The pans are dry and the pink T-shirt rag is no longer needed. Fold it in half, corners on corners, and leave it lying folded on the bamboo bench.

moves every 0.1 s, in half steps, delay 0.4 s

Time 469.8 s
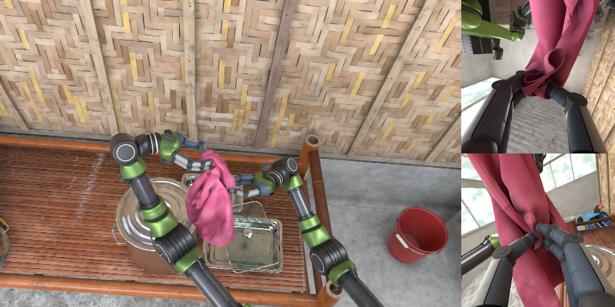C553 R527788428404490476474526593000t500495646i512505647m488506647e615829386 L507738419593512465535500594000t500508645i512492648m488492649e485797381

hold
R502498496
hold
hold
hold
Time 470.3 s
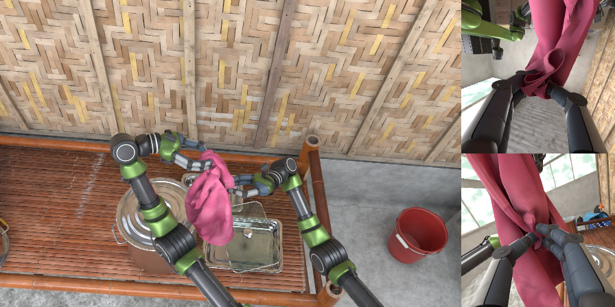C553 R527788428404490476474526593000t500495646i512505647m488506647e615829386 L507738419593512465535500594000t500508645i512492648m488492649e485797381

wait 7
R504498495
R503500494
hold
hold
hold
hold
hold
hold
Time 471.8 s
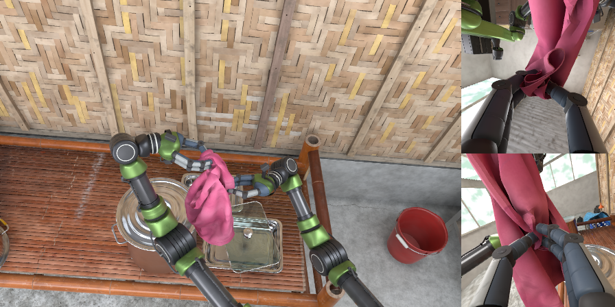C553 R527789427404490476474526593000t500495646i512505647m488506647e615830386 L507738419593512465535500594000t500508645i512492648m488492649e485797381

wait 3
R521480504506502499500 L495498499500494500500
R539464512510506497500 L484500500500486500500
R555448515514508497500 L476502502500480500500
R555444512516510496500 L476504502500478500500
R553440509515510494500 L476508502500478500500
R551438505514510492500 L477512504500478500500
R549436502513510490500 L475516505499480498500
